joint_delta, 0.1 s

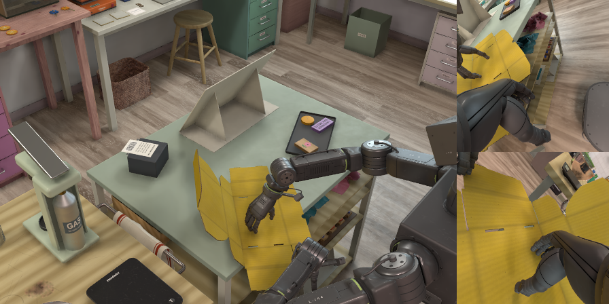R joints 71 11 -82 68 79 -61 -31, 565 44 822, 8 -20 -98, 14 97 -18, 60, tips 13 3 105, 18 76 106, 3 76 105, -10 76 102, -23 78 91. L joints 62 59 -92 138 49 -64 48, 322 122 809, -26 8 -96, -74 62 25, 61, tips 13 -3 104, 18 -76 105, 3 -76 105, -11 -77 102, -23 -78 91. Torso joints 675. Base. Camera -111 968 2027, 52 -58 -62, -74 -68 1

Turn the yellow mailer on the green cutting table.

R497515501508501498493499t500500500i500499500m500500500r500500500l500500500 L492573507495503551473501t500500500i500500500m500500500r500500501l500500500
